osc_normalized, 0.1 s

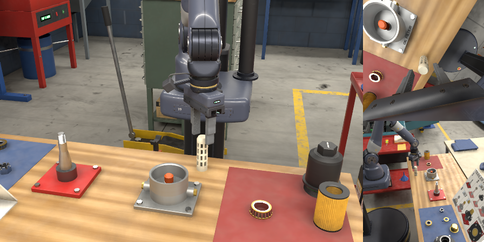R 409 72 99, 0 0 -100, -75 -66 -1, 52. Base. Camera 1257 191 540, -89 -18 -43, -20 98 0

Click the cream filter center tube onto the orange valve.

[0.002, -0.004, -0.044, 0.000, 0.000, 0.000, 0.06, 0.000, 0.000, 0.000]
